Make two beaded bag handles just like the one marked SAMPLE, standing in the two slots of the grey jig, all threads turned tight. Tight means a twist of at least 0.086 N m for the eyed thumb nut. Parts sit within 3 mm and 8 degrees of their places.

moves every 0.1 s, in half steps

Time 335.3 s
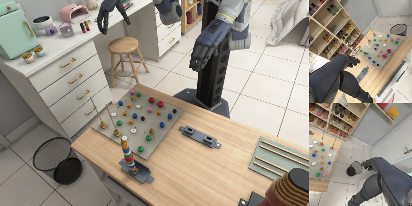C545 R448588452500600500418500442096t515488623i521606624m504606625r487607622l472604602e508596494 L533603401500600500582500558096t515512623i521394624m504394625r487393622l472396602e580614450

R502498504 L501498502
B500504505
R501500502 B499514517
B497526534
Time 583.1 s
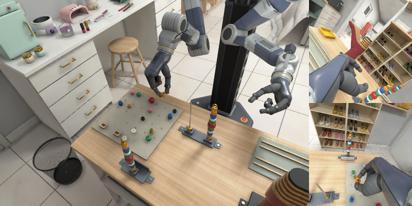C545 R495618377518593468413500450005t515532625i516559626m507544565r490542558l478541552e538623459 L568620356407518468468500595021t516479625i515428625m507456574r490460566l478461560e581619470

R584454472i501495499m500500501r500500501l500500501
R581456471500496500500i501495499r500500501
R569470468t502505498m500500502r500500502
R554484463l501500501
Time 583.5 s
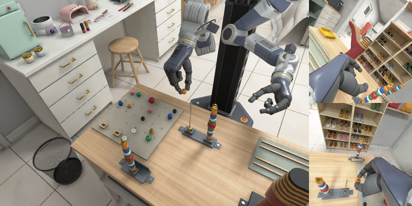C545 R512610370519593468414499448004t516533624i516560626m507544567r490542559l478541554e543618454 L568620356407518468468500595021t516479625i515428625m507456574r490460566l478461560e581619470

R537496463499498498500t501505499r500499501
R522504469
R512504482
hold
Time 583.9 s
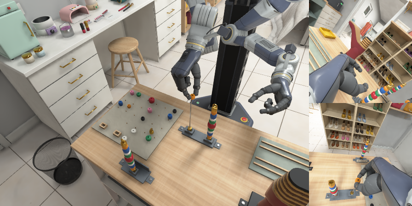C545 R517611365520593468415500448005t516533625i516560626m507544567r490541560l479541554e545616452 L568620356407518468468500595021t516479625i515428625m507456574r490460566l478461560e581619470

hold
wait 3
R499500503
R498500505
hold
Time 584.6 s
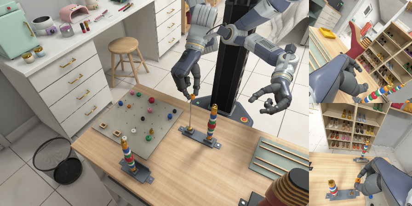C545 R516611365520593468415500448005t516533625i516560626m507544567r490541560l479541554e545616452 L568620356407518468468500595021t516479625i515428625m507456574r490460566l478461560e581619470

hold
hold
R498500501
R496504502
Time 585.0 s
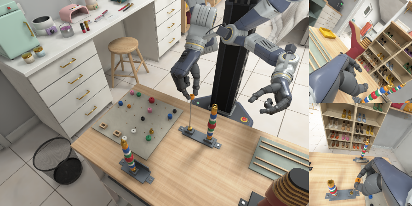C545 R516611365520593468415500448005t516533625i516560626m507544567r490541560l479541554e545616452 L568620356407518468468500595021t516479625i515428625m507456574r490460566l478461560e581619470

R497506503
R499508503
R501508502
R501510502
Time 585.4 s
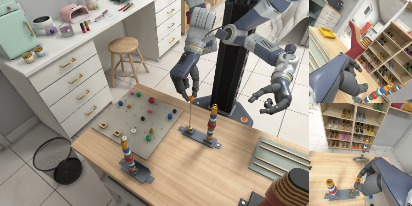C545 R516613365520593468415500448005t516533625i516560626m507544567r490541560l479541554e544617453 L568620356407518468468500595021t516479625i515428625m507456574r490460566l478461560e581619470

R501512502
R502514504
R502512504
R501510502
